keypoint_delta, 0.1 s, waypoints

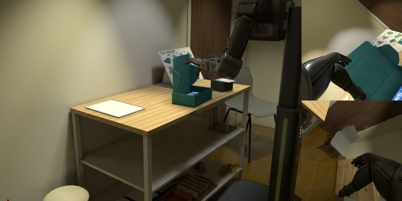R 1060 273 2009, 42 90 8, -18 0 98, 76, tips 12 -5 105, 18 84 106, 3 84 105, -10 84 102, -23 83 88. L 241 316 1778, -38 71 60, 40 71 -58, 81, tips 13 11 103, 18 -89 104, 3 -90 105, -10 -90 102, -24 -87 86. Base. Camera 1339, 0 27 96, 100 1 0

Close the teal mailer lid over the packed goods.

R500500499501500497499500505t500500500i500500500m500500500r500500499l500500500 L527488558465480523473458497t500500500i500500499m500500500r500500500l501500500 B500499499
